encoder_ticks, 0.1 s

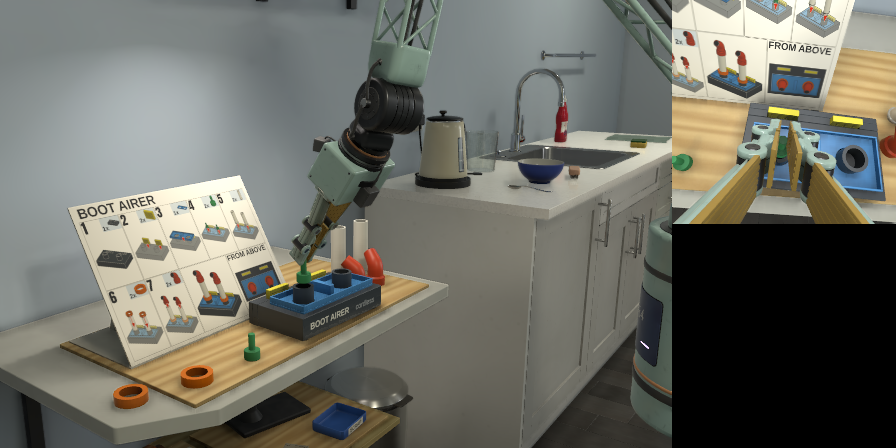R joints -10 38 131 -125 27 -17, 758 -3 163, 49 -29 -82, -51 -86 1, 10. Torso joints 179. Base. Camera 486 1211 518, 17 -96 -24, -99 -17 0
1937,2478,3537,621,2358,1856,10,179,0,0,2048

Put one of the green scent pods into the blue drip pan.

1937,2480,3536,620,2359,1857,7,179,0,0,2048
